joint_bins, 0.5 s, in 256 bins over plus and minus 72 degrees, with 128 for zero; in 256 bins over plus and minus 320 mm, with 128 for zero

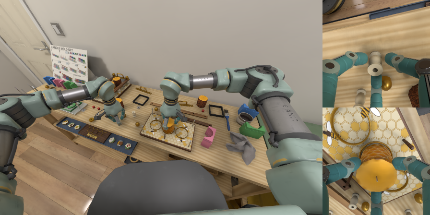R joints 95 24 -98 108 -119 100 141, 451 -70 87, 0 -1 -100, -3 100 -1, 56, tips 0 -34 146, 29 18 146, -35 20 146. L joints 85 41 -94 95 -125 100 108, 523 225 35, 0 0 -100, 10 99 0, 30, tips 0 23 146, 20 -12 147, -20 -11 147. Torso joints 332. Base. Head -4 45. Camera 107 -5 549, 70 -5 -71, -6 -100 0

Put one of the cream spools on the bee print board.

128 128 128 128 128 128 128 74 128 128 128 128 128 128 128 128 128 128 128 128 128 128 128 128 34 128 126 128 126 129 128 130 130 128 128 128 128 128 128 128
